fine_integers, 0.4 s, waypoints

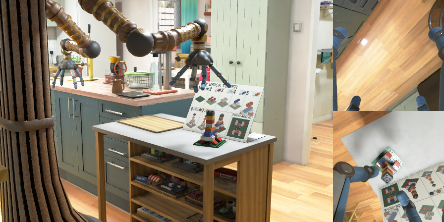R 549 -531 278, 1 -1 -100, 91 42 0, 59, tips 0 -39 179, 146 0 158, 0 40 178, -146 0 158. L 453 674 188, 0 0 -100, 0 -100 0, 195, tips 0 110 179, 110 0 179, 0 -110 179, -110 0 179. Base. Camera -770 -1884 529, 62 76 -19, 77 -64 0
54887,-53128,27844,16843,26340,-95,5933,0,-3930,17903,14577,2,15782,-44,3963,17838,-14573,-1,15783,45350,67369,18783,31404,2,-28,19540,0,10974,17883,10978,0,17881,1,-10982,17879,-10982,2,17879,0,0,0

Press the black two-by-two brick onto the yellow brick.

53408,-52354,26315,16907,26470,-2,5899,0,-3912,17824,14562,2,15797,-44,3973,17833,-14552,-2,15809,45420,67360,18779,31408,0,-24,19540,0,10975,17883,10978,0,17881,1,-10982,17879,-10982,2,17880,3,15,1
